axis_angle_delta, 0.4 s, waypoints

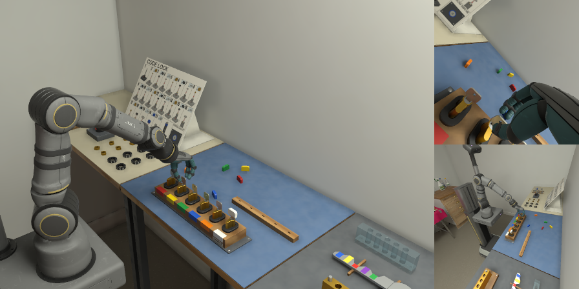R 480 49 93, 6 -1 -100, 100 1 6, 17, tips 13 24 104, 17 54 105, 3 54 105. Base. Camera -201 -900 823, 58 67 -47, 76 -65 1

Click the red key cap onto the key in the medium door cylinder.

position: 1.2 -0.1 2.7; rotation: 0.03 0.29 -0.96 0.8; gripper: 1.7; thumb: 0.0 0.0 0.0; index: 0.0 0.0 0.0; middle: 0.0 0.0 0.0
base: 0.0 0.0 0.0
